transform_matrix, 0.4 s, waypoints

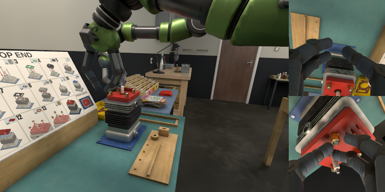R 581 -77 217, -39 4 -92, -54 -82 20, 6, tips 0 -14 144, 12 19 146, -12 0 141. L 492 147 267, 0 0 -100, 99 16 0, 14, tips 0 16 145, 12 -15 146, -12 -15 146. Base. Camera 252 468 354, 35 -90 -27, -93 -37 4
right matrix: 0.746 -0.537 -0.394 0.581 -0.571 -0.820 0.036 -0.077 -0.342 0.198 -0.919 0.217; gripper: 0.006; thumb: 0.000 -0.014 0.144; index: 0.012 0.019 0.146; middle: -0.012 0.000 0.141
left matrix: -0.163 0.987 -0.002 0.492 0.987 0.163 -0.005 0.147 -0.004 -0.002 -1.000 0.267; gripper: 0.014; thumb: 0.000 0.016 0.145; index: 0.012 -0.015 0.146; middle: -0.012 -0.015 0.146
base: 0.000 0.000 0.000

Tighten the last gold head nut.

right matrix: 0.897 -0.103 -0.430 0.580 -0.191 -0.968 -0.165 -0.079 -0.399 0.230 -0.888 0.232; gripper: 0.011; thumb: 0.000 -0.015 0.145; index: 0.012 0.016 0.147; middle: -0.012 0.012 0.146
left matrix: -0.163 0.987 -0.002 0.492 0.987 0.163 -0.005 0.146 -0.004 -0.003 -1.000 0.267
